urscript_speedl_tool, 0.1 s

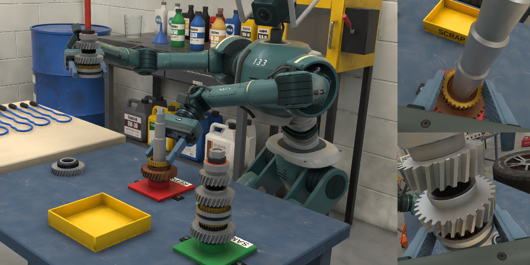R -294 308 1549, 32 26 -91, -94 0 -33, 72. L -78 469 1332, -47 58 -66, -82 0 58, 56. Base. Camera 1362, 1 29 96, 100 -4 0

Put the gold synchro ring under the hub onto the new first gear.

speedl(in_tool([0.000, 0.000, 0.000, 0.00, 0.00, 0.00]), a=5) # right
rq_move(112) # right
speedl(in_tool([0.137, -0.002, -0.098, 0.00, 0.00, 0.00]), a=5) # left
rq_move(149) # left
set_base([0.000, 0.000, 0.00])
